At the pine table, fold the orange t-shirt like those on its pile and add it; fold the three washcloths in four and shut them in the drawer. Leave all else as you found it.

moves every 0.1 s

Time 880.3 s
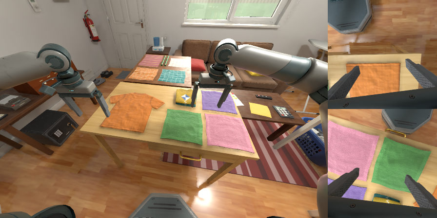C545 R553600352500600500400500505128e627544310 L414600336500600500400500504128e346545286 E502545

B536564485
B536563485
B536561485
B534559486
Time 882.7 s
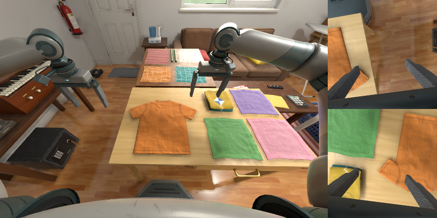C552 R551598355500600500400500503128e625542314 L412597336500600500400500502128e345542285 E501551

E493539
hold
hold
hold
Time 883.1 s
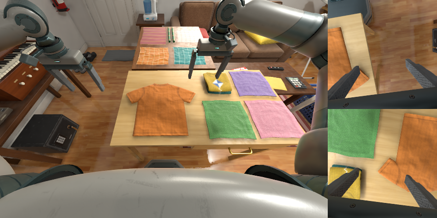C558 R549595357500600500400500501128e623540318 L410595336500600500400500500128e344540284 E500557

hold
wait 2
R500502500500500500494 L512501495500500500494
R500505500500500500488 L523503491500500500488
R500509501 L534505488
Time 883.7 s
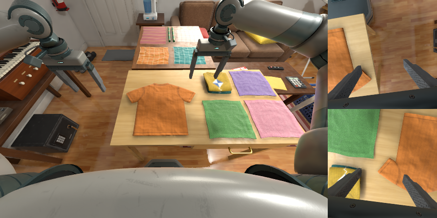C558 R549596358500600500400500501116e623540318 L414596334500600500400500500116e345540285 E500557

R500510502500500500495 L540506486500500500495
R499511502 L545508485
R499512502500500500494 L547509483500500500494
R499514502 L549510482e526499536
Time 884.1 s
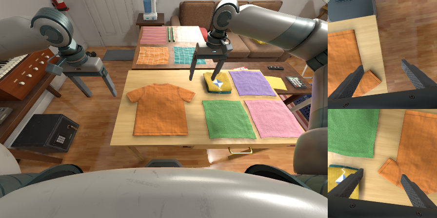C558 R548601359500600500400500501105e623542319 L429599329500600500400500500105e351540295 E500557

R499514502500500500494 L552510482500500500494e530497539
R499515502 L554511482
R499516502501500500494 L555512482500500499494
R498517503 L556513481
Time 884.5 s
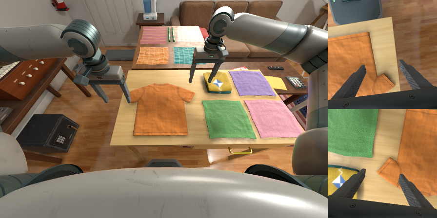C558 R547606360500600500400500501093e622545320 L447603323499600500400499500093e362539309 E500557

R498517503501500500495 L556514481500500499495
R498516503 L556515481
R498517503500500500494 L556516482500501500494
R498518503 L555517482
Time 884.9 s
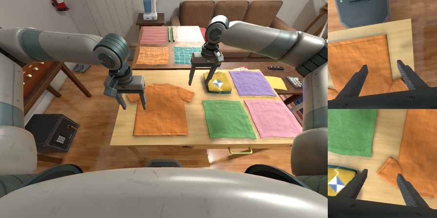C558 R547612361500600500400500501082e621548320 L467608317499600500400499500082e380541324 E500557

R498518503500500500494 L554518483500501499494
R498518503 L553518484500500499500e559510528
R498518504500500500495 L551518484500500499495
R497517503 L549519485
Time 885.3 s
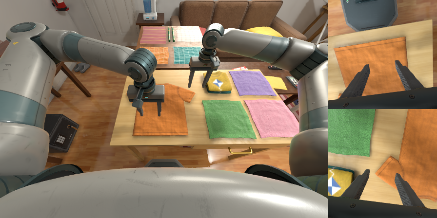C558 R546619363500600500400500501071e620552321 L485615312499600500400499501071e401544334 E500557

R497517503500500500494 L548519486500500499494
R497517503e495507503 L545519487
R498517504501500500494 L543519488500500499494
R498516503 L540520489
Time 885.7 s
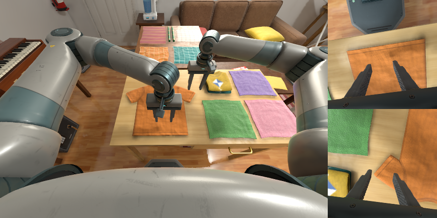C558 R545624364500600500400500501059e618554321 L498621308499600500400499500059e420549339 E500557

R497516503501500500494 L538519490500500499494
R497516503 L535519491
R497515503500500500494 L533518491500500500494
R497514502 L530518492
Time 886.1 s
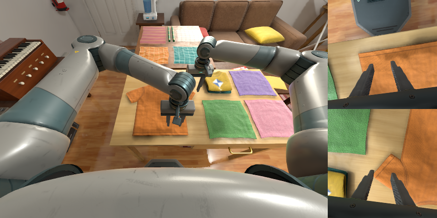C558 R545630365500600500400500501047e617558322 L511627305500600499400500500047e435555341 E500557

R498513502500500500495 L528517493501500500495
R498512502 L525516495501500499500
R498511502500500500494 L522515495501500499494
R497509501 L519514496
